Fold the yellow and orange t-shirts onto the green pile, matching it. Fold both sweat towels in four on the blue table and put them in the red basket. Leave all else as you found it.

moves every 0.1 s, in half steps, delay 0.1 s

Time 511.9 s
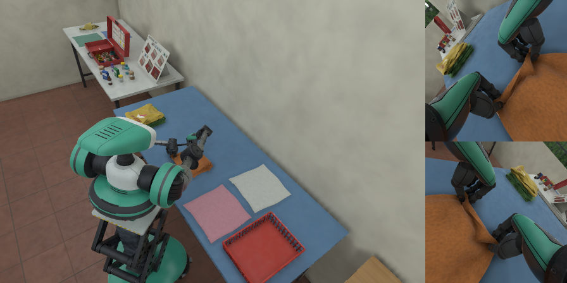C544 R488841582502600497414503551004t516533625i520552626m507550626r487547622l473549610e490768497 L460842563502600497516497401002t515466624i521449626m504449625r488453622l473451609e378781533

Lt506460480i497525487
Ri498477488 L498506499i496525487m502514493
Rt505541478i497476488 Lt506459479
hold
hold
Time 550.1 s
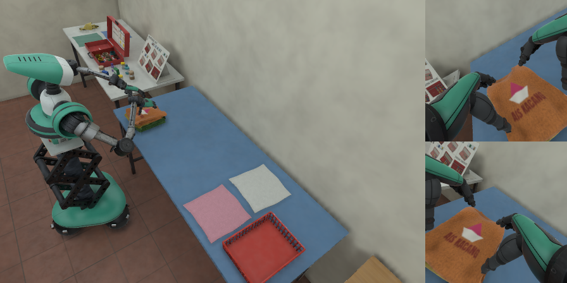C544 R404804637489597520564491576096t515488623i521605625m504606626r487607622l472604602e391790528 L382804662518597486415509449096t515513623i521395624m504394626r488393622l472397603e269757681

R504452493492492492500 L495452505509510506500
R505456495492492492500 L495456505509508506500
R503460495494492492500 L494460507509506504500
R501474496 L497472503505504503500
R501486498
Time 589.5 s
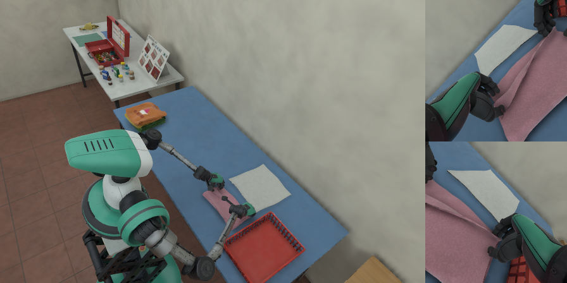C544 R568839452503600504572495569029t515525624i521569625m504569625r487569621l472571609e507791359 L530839494505600502409505460030t515476624i521431625m504431625r488431622l472429609e433771526

Lt500499500
hold
hold
R507498504 L507498504
R514498508 L516498510
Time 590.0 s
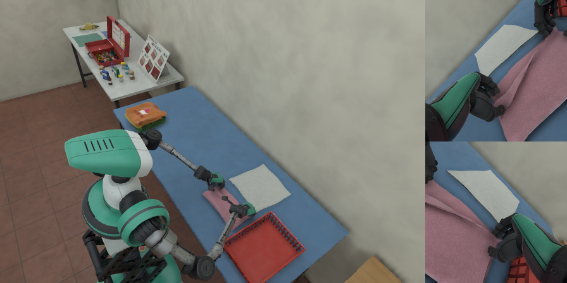C544 R569839452503600504572495569029t515525624i521569625m504569625r487569621l472571609e507791360 L531839495505600502409505460030t515475624i521431625m504431625r488431622l472429609e433771525

R520500511 L521498514
R520500511 L521500514
R519498513 L521500514
R519498513499500498500 L523498514e513492491
R520498511 L523498516
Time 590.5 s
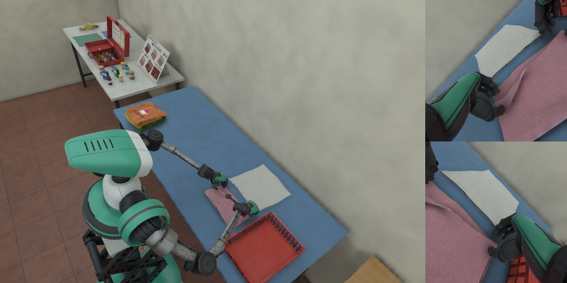C544 R575839456504600503572495569029t515525624i521569625m504569625r487569621l472571609e509791366 L537839499505600502409505460030t515475624i521431625m504431625r488431622l472429609e436771523

R518500511 L523498516
R518500511 L521502514
R515498512 L519500513
R513496512 L518498511
R511494511 L517496513
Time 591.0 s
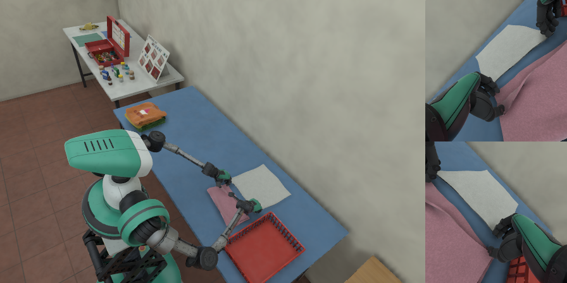C544 R578839458504600503572495569029t515525624i521569625m504569625r487569621l472571609e510790371 L542839502504600502408505460030t515475624i521431625m504431625r488431622l472429609e439770520

R510488511 L517490513
R508484508 L514486510
R509480506 L513480507
R507480506 L511478507
R504478507 L511476507
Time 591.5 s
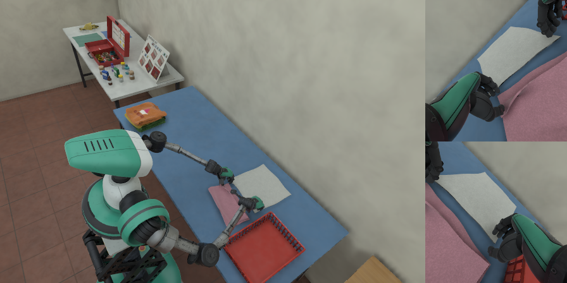C544 R581835461504600503572495569029t515525624i521569625m504569625r487569621l472571609e511789373 L546835505505600502409505460030t515475624i521431625m504431625r488431622l472429609e441769519

R502478507 L509478506
L503486503
L500494500
hold
hold
R498494501500498500500t500494500i500506500m500506500r500506500l500506500 L501490502t500506500i500495500m500495500r500494500l500494500
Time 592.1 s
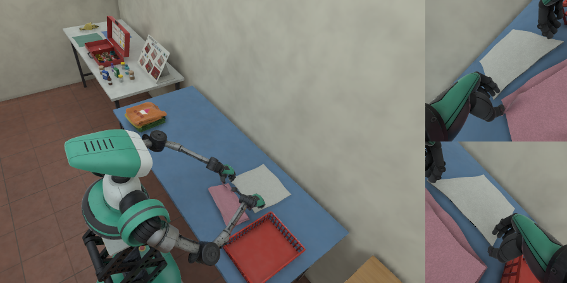C544 R581833461504600503572495569029t515525624i521569625m504569625r487569621l472571609e512788374 L547832505505600502409505460030t515475624i521431625m504431625r488431622l472429609e441767519

R497488503500496500500 L503482503498502499500
R497484505500496500500 L503476505498504499500m500496500
R494484507500496500500l500501500 L501478504500506500500e498484508
R494486509500494500500 L499478504e498482508
R494486509500494500500 L499480502500504500500
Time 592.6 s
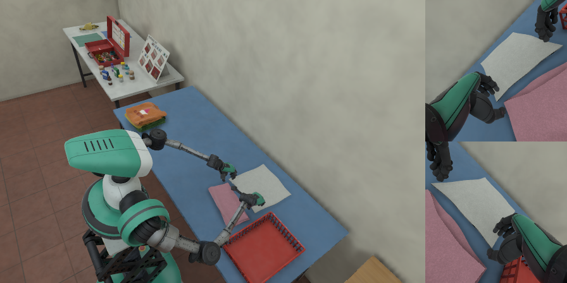C544 R580829463504600504569495572041t515519624i521575625m504575625r487575621l472577609e513787374 L547828506505600502407505463040t515481624i521426625m504426625r488425622l472423609e441764521

R494488509500494500500 L498484501500504500500
R493490511502494501500 L498486501500506500500
R493492511500490500500 L496490501500514500500
R491492512500486500500 L494494500500520500500
R488492513498482501500 L490496499498524499500
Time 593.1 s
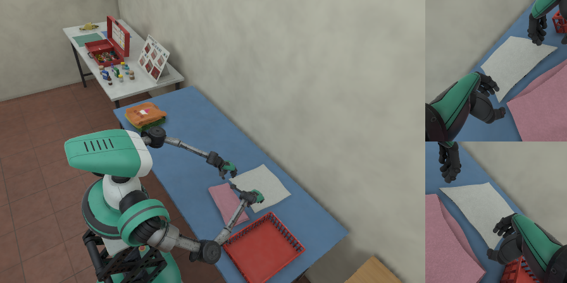C544 R578827466503600504562495578041t515519624i521575625m504575625r487575621l472577609e513787376 L546825507505600501404505473040t515481624i521426625m504426625r488425622l472423609e439763523

R488492515498480501500 L486494498498526499500
R489490518498480501500 L482494497500528500500
R488492515498480501500 L481494495500526500500
R491494510500486500500 L486496496500516500500
L494498498
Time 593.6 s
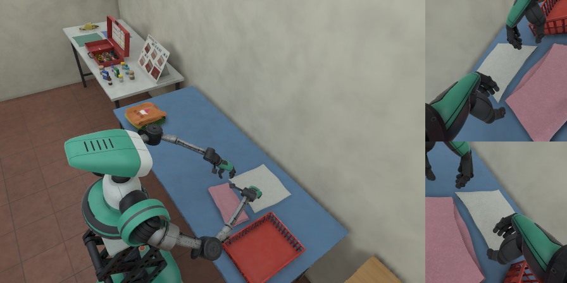C544 R575825469502600503550497587041t515519624i521575625m504575625r487575621l472577609e514785379 L542823506506600500400506492040t515481624i521426625m504426625r488425622l472423609e434763527

hold
hold
R500500500
hold
R497498503500498500500 L496498499500504500500
R494498509500492500500 L488498497500512500500
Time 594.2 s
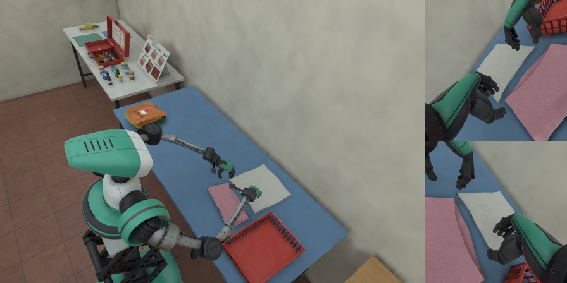C544 R575825470502600503549496587041t515519624i521575625m504575625r487575621l472577609e514785379 L542823506506600500400506494040t515481624i521426625m504426625r488425622l472423609e434763527

R491496512498488501500 L483496495500518500500
R490496514498486501500 L481498495500520500500
R490496516498484499500 L483498493498520499500
R490496516498484499500 L483498493499520502500e487494511
R488496515499484502500 L481498493499520502500e489492511
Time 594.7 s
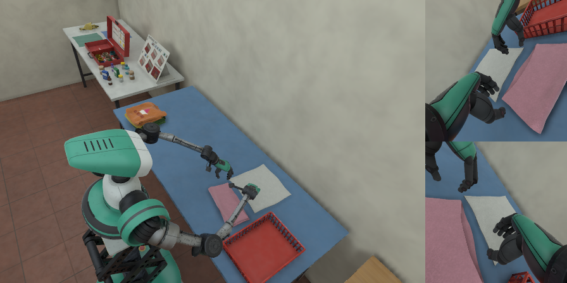C544 R572824474501600502537498593041t515519624i521575625m504575625r487575621l472577609e515784382 L537823504505600499401505512040t515481624i521426625m504426625r488425622l472423609e430763530

R488496515499484502500 L482498491500522500500
R488496515500482500500 L481498493500524500500
R485496517498482499500 L484496492500524500500
R485498517498482501500 L484498492498524499500
R485498519498480501500 L484500492498526501500
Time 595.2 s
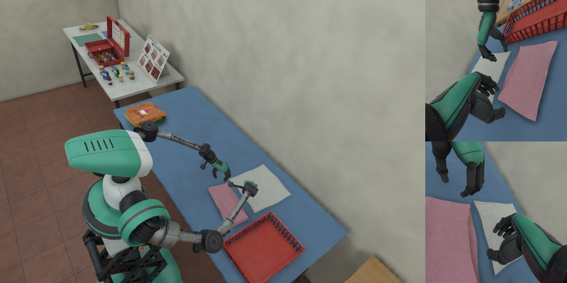C544 R569824478500600500521500598041t515519624i521575625m504575625r487575621l472577609e515783387 L533823502505600498405506532040t515481624i521426625m504426625r488425622l472423609e427763532

R485498519498480501500 L484500490499526502500
R483500518500482500500 L487500488500526500500
R483500518500482500500 L487502488500524500500
R480500520498482499500 L487502488500524500500
R480500522498482499500 L487500486500524500500
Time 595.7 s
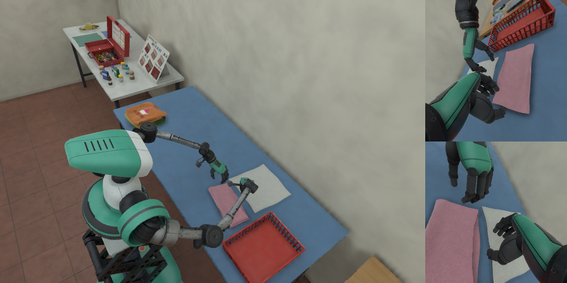C544 R565824482500600499506501600041t515519624i521575625m504575625r487575621l472577609e515782392 L530823499505600497414505550040t515481624i521426625m504426625r488425622l472423609e426765532

R478502521498484499500 L487504486498524499500
R478504519500484500500 L487504486498524499500
R480504522500482500500 L487506486499526502500
R480504522498482499500 L489506487500526500500
R480502522498482499500 L489508487500524500500
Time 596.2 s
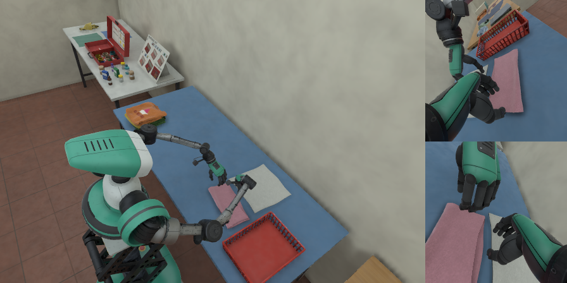C544 R559825488501600498489502599041t515519624i521575625m504575625r487575621l472577609e514781398 L527825496504600496428506570040t515481624i521426625m504426625r488425622l472423609e427768531

R480506520498482499500 L489508489500524500500e510504492
R480506520499482502500 L492506490500524500500e513500491
R481506518500484500500 L494508492500524500500
R481506518498484499500 L494510492499522502500
R484508514498484499500 L496508493500522500500
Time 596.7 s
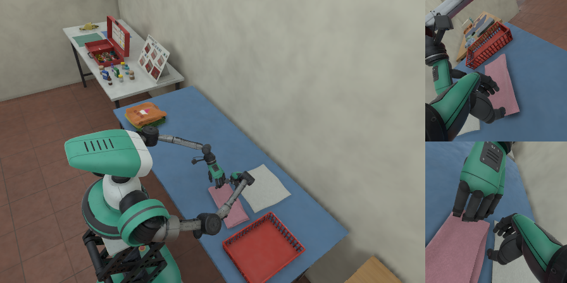C544 R555827492501600497476503597041t515519624i521575625m504575625r487575621l472577609e513779405 L525827493503600495443505582040t515481624i521426625m504426625r488425622l472423609e430769529

R486506515500486500500 L497508495500518500500
R488508513500490500500 L497510497500514500500
R486508513500492500500 L499512496500510500500
R487510511500494500500 L501512496500508500500
R489512510500496500500 L501514496500508500500
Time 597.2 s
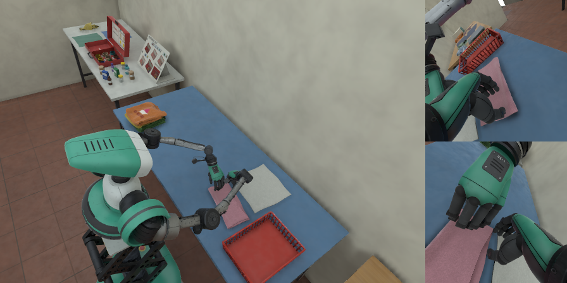C544 R551829496501600497467503594041t515519624i521575625m504575625r487575621l472577609e511778410 L524829492503600495453506588040t515481624i521426625m504426625r488425622l472423609e433771526

R489514510500496500500 L501514496500508500500
R489516510500496500500 L501514496500506500500
R489516510500496500500 L501514496500506500500
R492516508500496500500 L501514496500506500500
R492514506500496500500 L501514496500506500500
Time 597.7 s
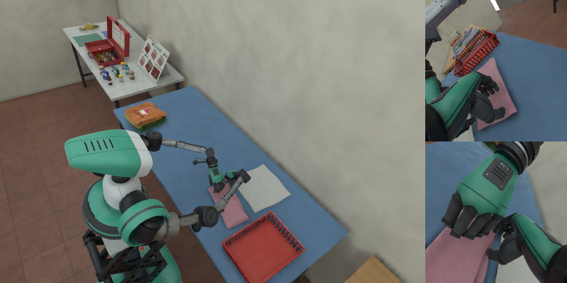C544 R549833498501600497464504593041t515519624i521575625m504575625r487575621l472577609e510778413 L525833491502600495459506591040t515481624i521426625m504426625r488425622l472423609e435773523

R492514506500496500500 L501514496500504500500
R493512504500496500500 L501512496500504500500
hold
hold
hold
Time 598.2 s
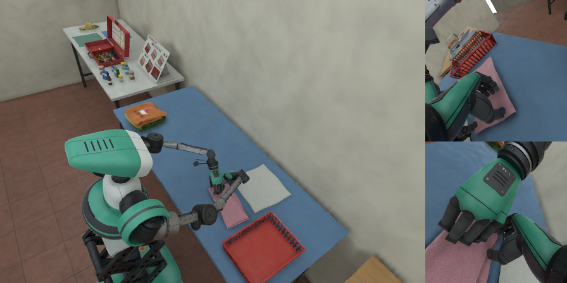C544 R547836499501600497461503592041t515519624i521575625m504575625r487575621l472577609e509778415 L525836491502600495461506592040t515481624i521426625m504426625r488425622l472423609e436774521

hold
hold
L500498500
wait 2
L500498500
hold
R500500500 L500500500
R500504500 L501504498
R500508500 L501510498
R500512500 L501514498
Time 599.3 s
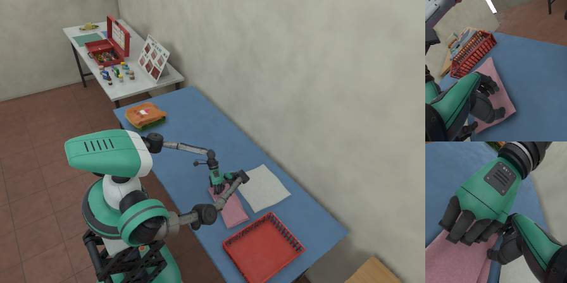C544 R547837499501600497461503592041t515519624i521575625m504575625r487575621l472577609e508778415 L525837491502600495461506592040t515481624i521426625m504426625r488425622l472423609e436774521

R501514498 L502516499
R501514498 L503514497
R501512498501500498500 L501512496
hold
hold
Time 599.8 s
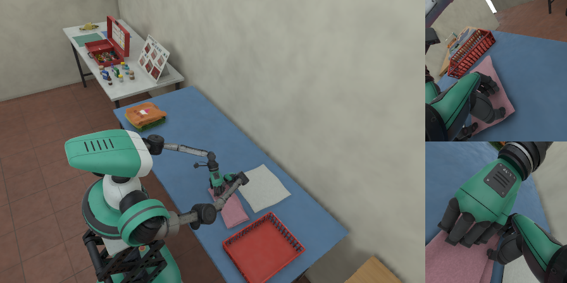C544 R548840499502600497461504592041t515519624i521575625m504575625r487575621l472577609e508779415 L526840490502600495461506592040t515481624i521426625m504426625r488425622l472423609e437775519

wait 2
R500500500 L500502500
R500504500 L500504500
R500506500 L500508500
R500508500 L500508500
R500508500 L501508498
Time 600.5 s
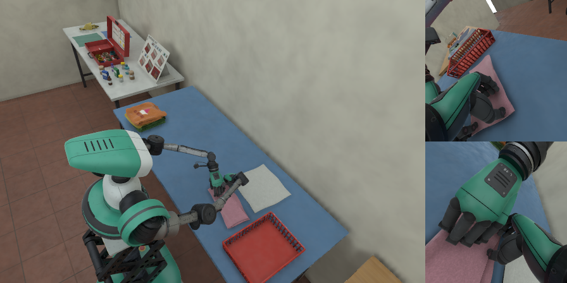C544 R548841499502600497461504592041t515519624i521575625m504575625r487575621l472577609e507779416 L526841490502600495461506592040t515481624i521426625m504426625r488425622l472423609e437776519

R500508500 L499508498i500499501
R500508500 L499508498
Lt500500501
L500506500t500500501i500499500
R501508498i500500501 L500508500
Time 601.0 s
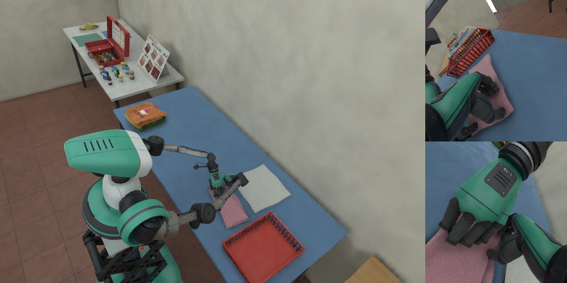C544 R548842499502600497461503592041t515519624i521574625m504574625r487575621l472577609e507779417 L526842490502600495461506592040t515481625i521426626m504426625r488425622l472423609e438776518

Rm500501501 Li500498500
Lm500499500
hold
Ri500501500
Li500498500
Rt500505500i500494500m500495500r500495500l500494500 Lt500495500i500505500m500504500r500506500l500505500
R501508496 L501508498
R502510494i500494500m500495500r500495500l500495500 L501508496500500500500t500494500i500505500m500504500r500506500l500505500
R504510493t500504500i500493499m500495500r500495500l500495500 L502508494t500495500i500505500m500505500r500506500l500505500
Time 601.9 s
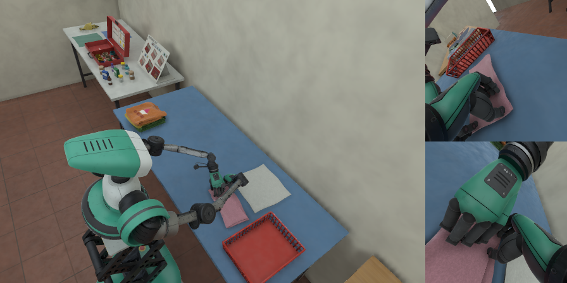C544 R548842499502600498461503592031t515523624i521569626m504569625r487570621l472571609e507779416 L526842490502600496461505592032t515477625i521431625m504430625r488431622l472428609e438776518

R504508493t500504500m500496500r500495500l500495500 Lt500495500i500505500r500506500l500505500
R504508493t500504500i500494500m500496500r500495500l500495500 L501508496t500494500i500505500m500505500r500506500l500505500
R502510492t500504500m500496500r500495500l500495500 L501508496t501494500i500506500m500505500r500506499l500505500
R502510492t500505500i500495500m500496501r500495500l500495500 L502508494t501493500i500506500m500505500r500506499l500505500
R504510491t500505500i500494500m500496501r500495500l500495500 L502508494t501493500i500506500m500505500r500506500l500505500
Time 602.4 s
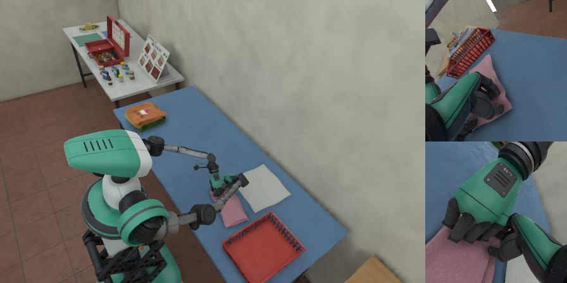C544 R548842498502600498461503592021t515527625i521563626m504562625r487562621l472563609e507780415 L526841489503600496461505592021t514473625i521437626m504436625r488440621l472436609e438776518

R504510491t500506500i500494500m500496501r500495500l500495500 L501508496t501492499i500507499m500505500r500505500l500505500
R504510491t500506500i500494500m500495500r500495500l500495500 L501508496t501498499i500508499m500505500r500505500l500505500
Rt500506500i500493500m500495500r500495500l501495500 Li500508499m500505500r500506500l500505500
R504510493t500507499i500493499m500495500r500495500l501495500 L501510496i500507499m500505500r500506500l500505500
R504512493t499504499i500498499m500495500r500495500l500495500 L501510498i500507499m500505500r500506499l500505500
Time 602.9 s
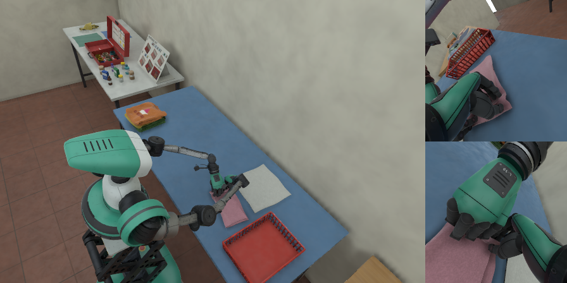C544 R548842497502600498461503592010t516531625i521555627m504556626r487554622l473555609e508780414 L527841487503600495461505592014t513473625i521445626m504443626r487447622l472444609e438776517

R504512493m500494500r500495500l500495500 L501508498i500502500m500506500r500506499l500505500
Rt499505499i500497499m500498499r500495500l500496500 Li500501499m500506499l500505500
R502510494t501519494i499489496m500496497 L499510502m500506499
Rt503534486i498481492m501492495 L499510502m500507499
Rt505542478i498476489m501489494 Lt503480495i499509497m501504497
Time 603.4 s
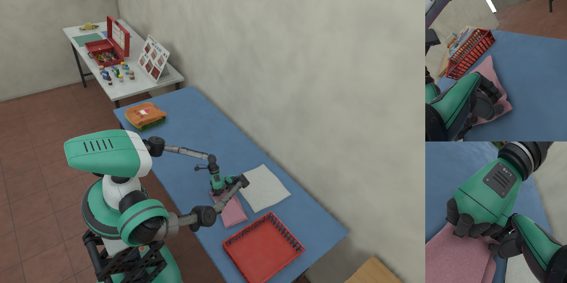C544 R548842496502600497461503592004t516535624i518555625m504554625r487548622l472550609e508780414 L527841487503600495461505592011t513474625i521446625m503449626r487452622l472450609e439776517

R503510497i500476489 Lt505466487i499517493m501507495
Lt507457479i498523489m502511493
Rt504539479i499476489m501488495r500499500l500499500 Lt507460480i496521490
R501512496 Lr502506497
Ri498475489 Lt506460481l500501500
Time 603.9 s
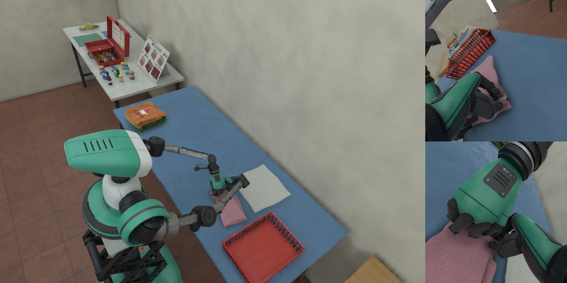C544 R549842496502600498461503592003t518536624i522554626m504553625r487547622l472549609e508780414 L527841487503600495461506592003t514468624i522450625m508450625r487452622l472451609e439776517

Rt503540478i497475488m501488494 Lt506460480i497521489
Lm496512494
Rt503541478m501488494 Lt507459480i497522489
R502512494
R501510496
R499506498i497475488 L495504505i497522489
R496500499498498501500t503541478 L492498508501498502500
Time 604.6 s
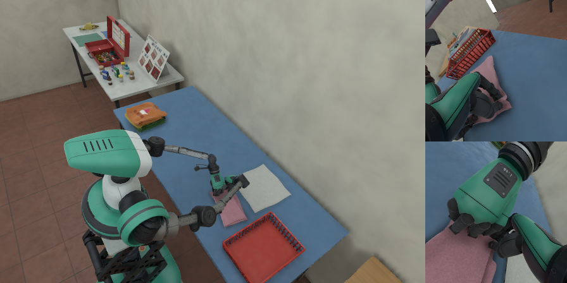C544 R548842496502600497461503592003t518535624i522553626m505553625r487547622l472549609e508780414 L527841487503600495461506592003t514468624i521450625m508450625r488452622l472451609e438776517

R493492502 L491492510t507458479
R492484506 L489486511499498502500m497513494
R492480506498498499500m500487494 L489482511
R493478504 L489480510500498500500i497523488m499514493
R492480506 L490482508t507457479i496524488m503514493
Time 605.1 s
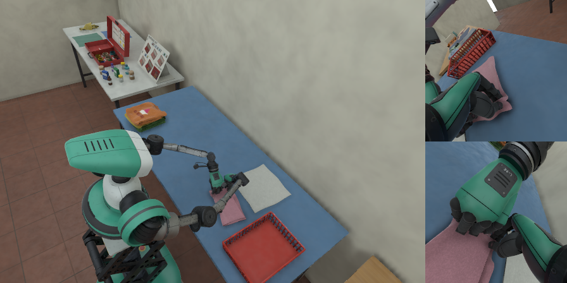C544 R547838498501600496460504591003t519535625i522553626m508552626r487547622l472549609e508780413 L525838489502600495460505592003t513468624i522450626m502451626r488453622l472451609e436775521

R495486505 L492486506499498502500t507457478
R497492503 L495492505
R500496500 Lt507456477i496524487
R501498498500498500500
hold
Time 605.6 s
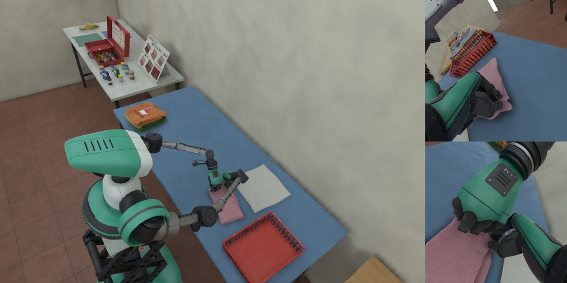C544 R546836499501600496460504591003t519535625i522554626m509552626r487547622l472549609e509780413 L524836490501600495459505591003t514468625i522450626m504451626r488453622l472451609e434774522

hold
R497500505 L495500503
R491500510 L490500508500498500500
R486500515500498500500 L484500512501496498500
R481498516 L484500514
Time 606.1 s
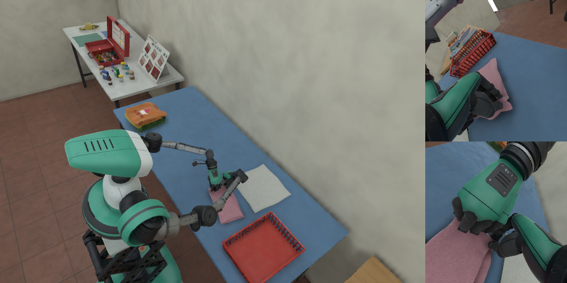C544 R544836500501600496459504591003t519535625i522554626m509552626r487547622l472549609e508780414 L523836491501600495459505591003t514468625i522450626m504451626r488453622l472451609e432775524

R481498518500498500500 L481500516
R480500520500498500500 L481500516500496500500
R478500519502496501500 L481500516
R478498519 L481500516500496500500
R481498518500498500500 L481500516
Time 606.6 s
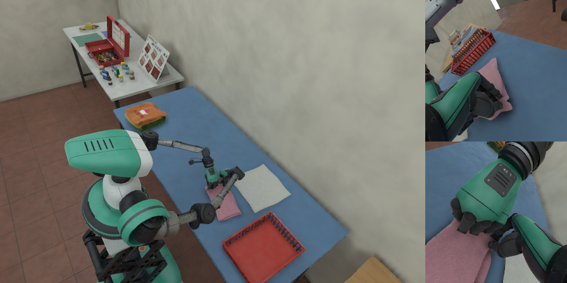C544 R539836504501600497457503590003t519535625i522553626m509552626r487547622l472549609e506780417 L518836495502600495457505590003t513468625i522450626m504451626r488453622l472451609e427775528

R481498518500498500500 L484500514500498500500
R484500514500498500500 L486500513500498500500
R486500513500498500500 L487500509500498500500
R492500506 L492500506
Le497492505
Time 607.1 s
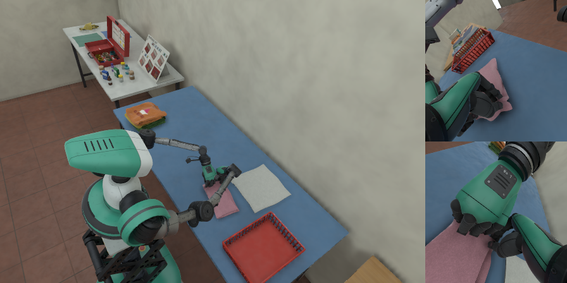C544 R535836508501600497455503589003t519535625i522553626m509552626r487547622l472549609e505779420 L514836499503600495455505589003t513468625i522450626m504451626r488454621l472451609e423775530

hold
L500498500
hold
hold
R501490496 L501490496
R503480490 L503480490
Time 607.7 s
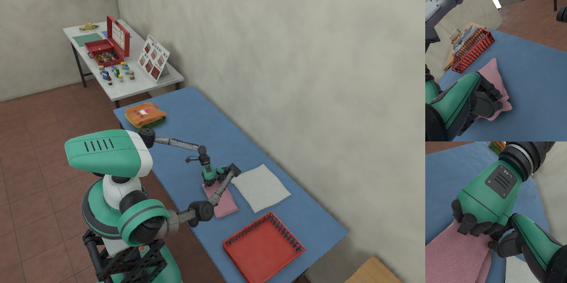C544 R535836508501600497455503589003t519535625i522553626m509552626r487547622l472549609e505780419 L514836499502600495455505589003t513468625i522450626m504451626r488454621l472451609e423774531

R506474485 L504474486
R504476485 L504476486
R507478483 L506476485
R507478483 L507476483
R508476479 L507476481
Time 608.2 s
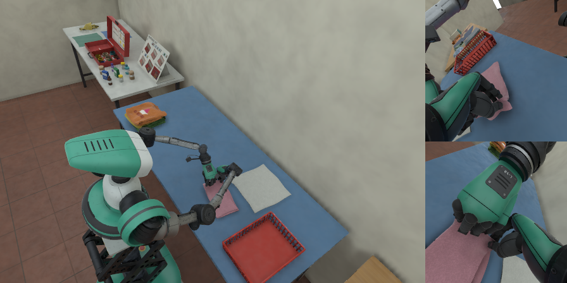C544 R537829504501600497455503589003t519535625i522553626m509552626r487547622l472549609e508780414 L516829495502600495455505589003t513468625i522450626m504451626r488454621l472451609e425772531

R508476477 L509476480
R509478473 L511476474
R511478474 L512478470
R513480468 L511480468
R513482466 L513484466
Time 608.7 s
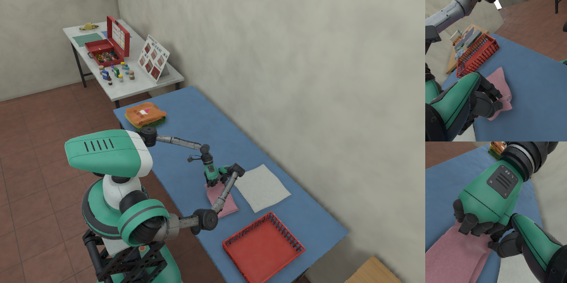C544 R539824499501600497455503589003t519535625i522553626m509552626r487547622l472549609e511781408 L518824489502600495455505589003t513468625i522450626m504451626r488454621l472451609e428770530

R514488464e514500464 L514488464
R514492462 L516492463
R517496461 L515494460e522492487
R515498460 L515498460
R515502460 L515502460
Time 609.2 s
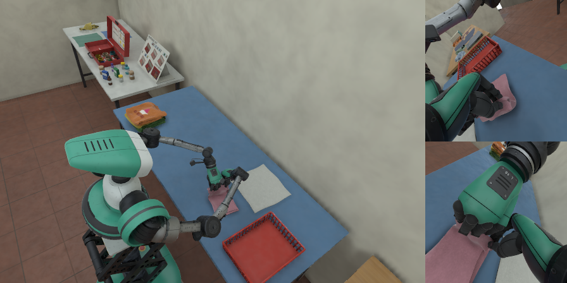C544 R543822488501600497455503589003t519535625i522553626m509552626r487547622l472549609e513782399 L522822479502600495455505589003t513468625i522450626m504451626r488454621l472451609e433769526

R515506460 L514508462
R514514462 L514514464
R513518466 L513518466
R513520468 L513520468
R512520472 L512520472
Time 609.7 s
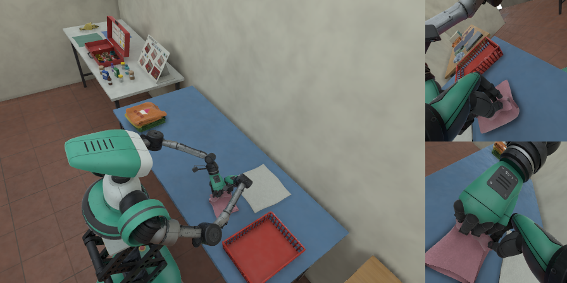C544 R546825480501600497455503589003t519535625i522553626m509552626r487547622l472549609e514785392 L526825470502600495455505589003t513468625i522450626m504451626r488454621l472451609e438771521

R511520474 L509520473
R509522475 L508522477
R508524479 L508522479
R507522481 L507522481
R507522483 L507522483
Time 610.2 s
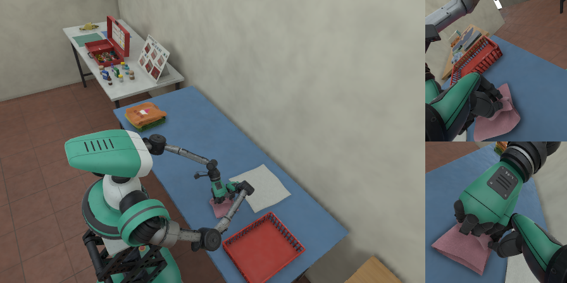C544 R549831473501600497455503589003t519535625i522553626m509552626r487547622l472549609e513786388 L528831464502600495455505589003t513468625i522450626m504451626r488454621l472451609e441774516

R506522485 L506524485
R506522487 L504524486
R505520489 L503522488
R502514492 L502514494
hold
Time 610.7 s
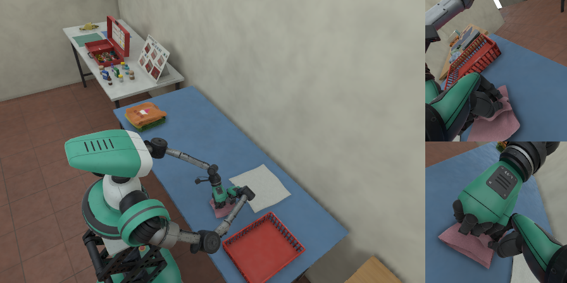C544 R550836470501600497455503589003t519535625i522553626m509552626r487547622l472549609e512788387 L530836461502600495455505589003t513468625i522450626m504451626r488454621l472451609e442776513

hold
hold
Rt501537481i497479490m496490494r500503501l499503501 Lt506461481i497520490m501510494r500500499l499497501
Rt498515494i499498498m496505499r499515502l497513502 L500502500t503482494i499498500m500492499r499489501l497485502
Rt496486500i499523501m498524501r498531501l498527502 Lt502510500i500475502m500476500r498471502l498472502
Rt496474500i499526499m499526500r499530499l502532499 Lt502523501i500471500m501470500r500469501l501472500
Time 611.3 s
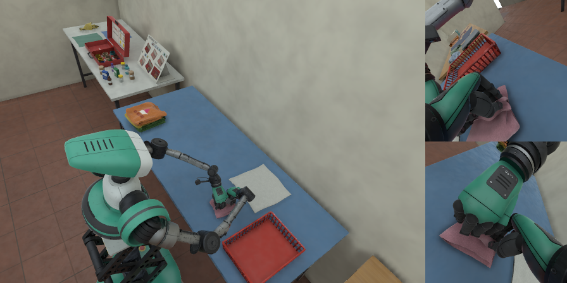C544 R550836470501600497455503589006t518535624i522557627m504556625r487557623l470557611e512788387 L530836461503600495455505589007t513466624i521444627m503444626r487447622l470442611e442776513

Rt497471500i499522498m500521499r501519498 Lt502528500i499476497m502476498r501479499l502482498
R500498500t499484499i500513498m500512499r502509499l502510498 L500498500t501523499m501488499r501489499l502492498
Rt500497500i500505500m500505500 Lt501514497i500496499r500494499l501494498
Lr500497500l501496499
hold
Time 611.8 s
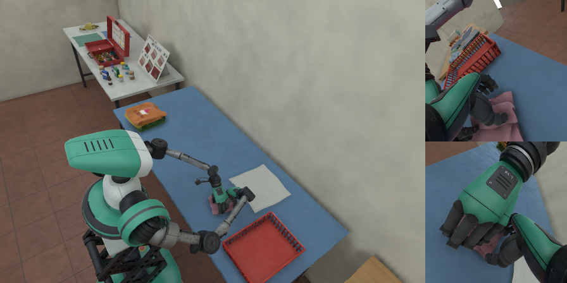C544 R550836470501600497455503589059t515509624i521584625m504583625r488583622l472585610e512788387 L530836461502600495455505589065t516496623i521416625m504416625r487417622l472416609e442776513

Lt500500501m500501500
Lt500498501
Lt499496501
Lt499496501
Lt499495501
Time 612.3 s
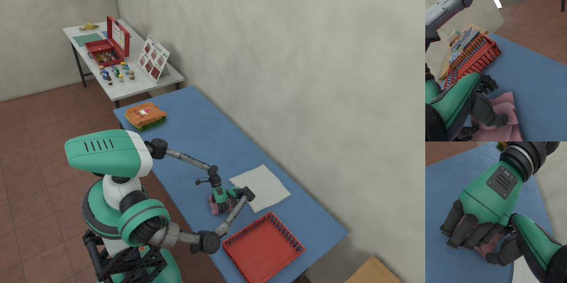C544 R550836470501600497455503589058t515510625i521583626m504583625r488584622l472585610e512788387 L530836461502600495455505589063t515495624i521417625m504417625r487417622l473414609e442776513

Lt500495500
Lt500495500
hold
Lt500497500
R501498498 L501498498
hold
